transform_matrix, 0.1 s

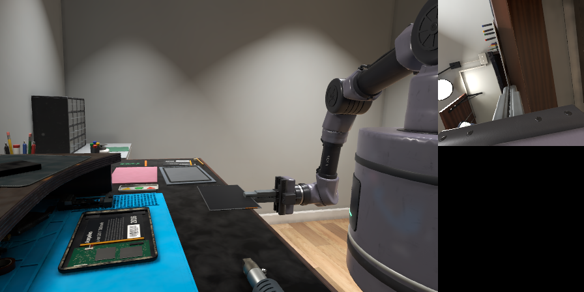R 463 -167 751, 72 69 0, 0 0 -100, 2. Camera 132 582 1017, 50 -85 -14, -86 -51 3
matrix: 0.691 0.002 0.723 0.463 -0.723 -0.001 0.691 -0.167 0.002 -1.000 0.001 0.751; gripper: 0.002

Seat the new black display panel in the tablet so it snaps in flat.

matrix: 0.691 -0.015 0.723 0.464 -0.723 -0.023 0.691 -0.167 0.006 -1.000 -0.027 0.763; gripper: 0.000
